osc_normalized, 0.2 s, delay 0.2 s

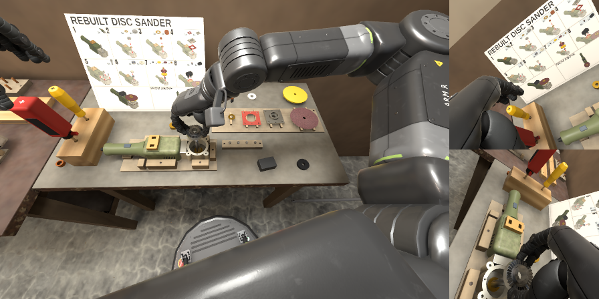R 386 -29 144, 0 0 -100, 51 86 0, 38, tips 15 17 125, 24 70 125, 6 70 125, -10 43 56, -22 42 51. L 438 220 314, 0 0 -100, -98 18 0, 96, tips 15 12 123, 21 -106 124, 4 -106 125, -13 -107 122, -28 -104 102. Base. Head -17 53. Camera 118 -21 488, 47 -18 -86, -30 -95 3

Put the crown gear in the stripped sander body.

[0.019, -0.002, -0.036, 0.000, 0.000, 0.000, 0.51, 0.000, 0.000, 0.000, 0.000, 0.000, 0.000, 0.000, 0.000, 0.000, 0.000, 0.000, 0.000, 0.000, 0.000, 0.000, -0.002, 0.000, 0.001, 0.000, 0.000, 0.000, -1.00, 0.000, 0.000, 0.000, 0.000, 0.000, 0.000, 0.000, 0.000, 0.000, 0.000, 0.000, 0.000, 0.000, 0.000, 0.000, 0.000, 0.000, 0.000, 0.000, 0.000]
